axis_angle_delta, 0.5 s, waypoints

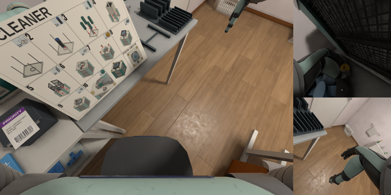R 619 -322 151, -4 0 -100, 84 -54 -3, 69, tips 12 -2 104, 18 80 105, 3 80 105. L 697 421 10, 10 -17 -98, -86 -51 0, 18, tips 12 -22 104, 19 -52 106, 3 -52 104. Base. Head 0 52. Camera 209 0 405, 37 0 -93, 0 -100 0

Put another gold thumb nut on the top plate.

right position: 0.0 0.0 0.0; gripper: 6.9; thumb: 0.0 0.0 0.0; index: 0.0 0.1 0.0; middle: 0.0 0.1 0.0
left position: -1.1 0.4 3.9; gripper: 0.3; thumb: 0.2 -1.7 -0.5; index: -0.2 1.2 -0.4; middle: 0.0 0.3 -0.1
base: 0.0 0.0 0.0
head: 0.0 -0.1
